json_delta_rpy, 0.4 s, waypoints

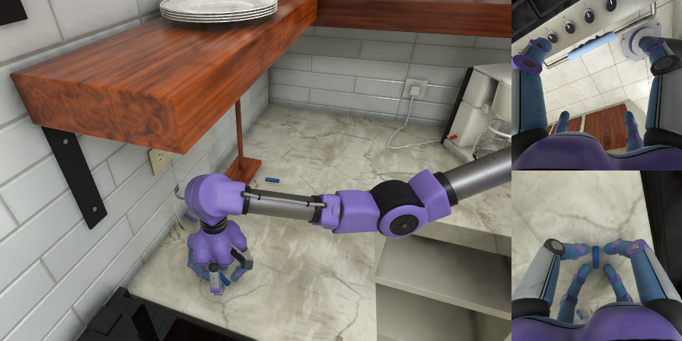R 758 -236 22, 0 0 -100, 100 -6 0, 44, tips 0 -32 179, 32 0 179, 0 32 179, -32 0 179. L 444 406 299, 0 0 -100, 0 -100 0, 195, tips 0 110 179, 110 0 179, 0 -110 179, -110 0 179. Camera 660 270 726, 1 -80 -60, -100 1 -2

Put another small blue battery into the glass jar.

{"right": {"position": {"x": -0.1, "y": -0.1, "z": -6.9}, "rotation": {"roll": 0.0, "pitch": -0.2, "yaw": 0.0}, "grip": 0.19, "thumb": {"thumb_x": 0.0, "thumb_y": 6.0, "thumb_z": -0.1}, "index": {"index_x": -6.1, "index_y": 1.0, "index_z": -0.1}, "middle": {"middle_x": 0.1, "middle_y": -6.3, "middle_z": -0.2}, "ring": {"ring_x": 6.3, "ring_y": -0.5, "ring_z": -0.3}}}
